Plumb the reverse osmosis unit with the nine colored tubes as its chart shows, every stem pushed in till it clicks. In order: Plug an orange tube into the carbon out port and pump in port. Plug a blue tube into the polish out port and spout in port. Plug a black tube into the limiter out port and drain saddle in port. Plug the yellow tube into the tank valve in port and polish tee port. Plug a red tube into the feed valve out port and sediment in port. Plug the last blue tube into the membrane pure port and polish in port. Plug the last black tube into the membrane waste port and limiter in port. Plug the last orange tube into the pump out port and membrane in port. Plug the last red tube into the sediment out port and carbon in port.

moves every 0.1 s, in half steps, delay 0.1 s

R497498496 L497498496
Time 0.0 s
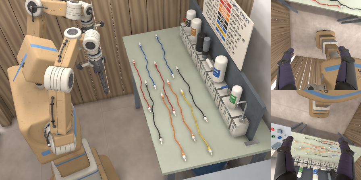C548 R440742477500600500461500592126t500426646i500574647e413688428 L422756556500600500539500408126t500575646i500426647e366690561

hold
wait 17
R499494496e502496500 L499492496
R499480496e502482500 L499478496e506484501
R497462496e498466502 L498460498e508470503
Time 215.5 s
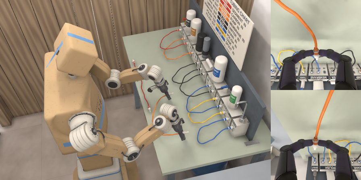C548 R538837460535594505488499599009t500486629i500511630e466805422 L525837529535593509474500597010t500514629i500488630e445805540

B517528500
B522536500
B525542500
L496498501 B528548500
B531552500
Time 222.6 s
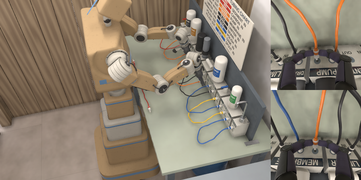C548 R580844559530595506481500598008t500486629i500511629e509798517 L570844615531595505484500599009t500514629i500489629e489796632

Lt500496498i500509496
R498496500 Li500509495
Lt500495497
R498496502
R498496502
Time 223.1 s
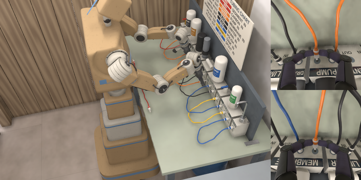C548 R580844559530595506481500598009t500486630i500511630e509798517 L570844615531595505484500599010t500514629i500488630e489796632

hold
R496496501
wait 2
R502498500 L500498500
R506498499 L504498501500498500500
R508496499 L508498503
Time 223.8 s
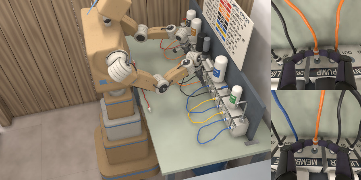C548 R581844560530595506481500598009t500486630i500511630e509798517 L571844615531595505484500599010t500514629i500488630e489796632

R510496501 L508498503
R510496503 L508496503
R508496503 L508496503
R504496499 L504496501
R500496500
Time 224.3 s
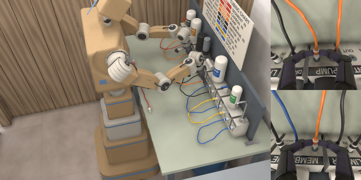C548 R584844560530595506481500598009t500486630i500511630e512795518 L574844616531595505484500599010t500514629i500488630e491793632

L500496500t500493497i500511494
Lt500492495i500513492
Lt500490495i500515491
Rt500507495i500489494 Lt500488493i500518488
R504496499t500509495i500487493 L504496501t500487492i500519487
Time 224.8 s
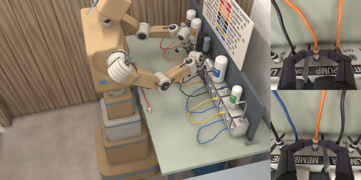C548 R584844560530595506481500598009t500486630i500511630e512795518 L574844616531595505484500599009t500514629i500489629e492793632

R510496501t500510494i500485491 L510496503
R514496502t500511493i500483489 L515494504t500487493i500521487
R517496504t500512492i500481488 L517496504
R517496504t500512492i500480487 L517496504
R519494503 L519494503
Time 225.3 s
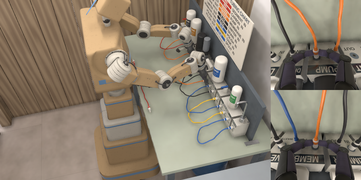C548 R586844560530595505481500598008t500487629i500511629e514792519 L576844616530595505484500599008t500513629i500488629e494789632

R517494504t500512493
R510494503
R500494502 L504496499
R494494499 L496496499
R494494499
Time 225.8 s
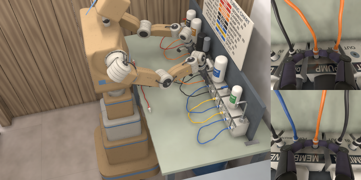C548 R588844561530595506481500598008t500487629i500511629e515790519 L577844616531595505484500599008t500513629i500489629e495788632

hold
hold
Rt500506496i500489494 Lt500493496i500512494
Rt500500499i500499500 Lt500500499i500501500
Rt500498500i500502500 Lt500502500i500498500
Rt500497500i500503500 Lt500503500i500497500
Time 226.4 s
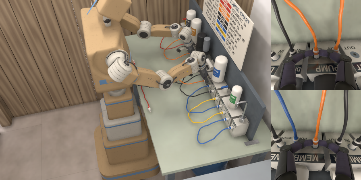C548 R587844561530595506481500598010t500486629i500512630e514792519 L577844616531595505484500599010t500514629i500488630e494789632

hold
hold
Rt500498500 Lt500502500
hold
R493490497500502500500 L492488503
R491474493502504500500t500498501 L487474506500498500500t500502501
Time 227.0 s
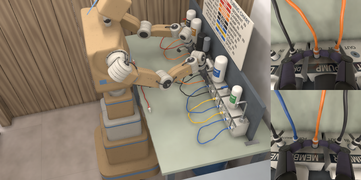C548 R587844561530595506481500598014t500484628i500515630e514792519 L577844616531595505483500599015t500516628i500485630e494789632

R483464482504510497500 L478466515497490496500t500502501
R477468467505520495500t500500501i500502500 L464468533495480493500t500500501i500499500
R473476455509528493500 L455474549495470491500i500498501
R472482449509532493500 L453484553495466491500
R472486445509534493500 L454488557495464491500
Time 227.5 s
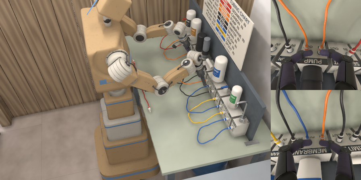C548 R583837553536593506498495600017t500482630i500516630e509799515 L569837624536593507467505594017t500518630i500484630e487798635

R474488447509534493500 L454488557494466489500
R477488453509530493500 L459488550495470491500
R481490464507524493500 L467490537495476495500
R489494477503514495500 L479494523497484496500
R494498489500506500500
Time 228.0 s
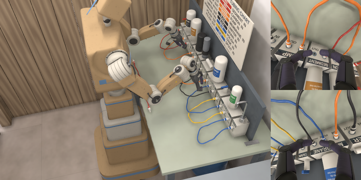C548 R577834541543590503524486596018t500482630i500516630e500808507 L559834637540591513444514581018t500517630i500484631e475808639

R498498498 L496498503
R498496500500500500500
R498496500
B497500500
B490501500
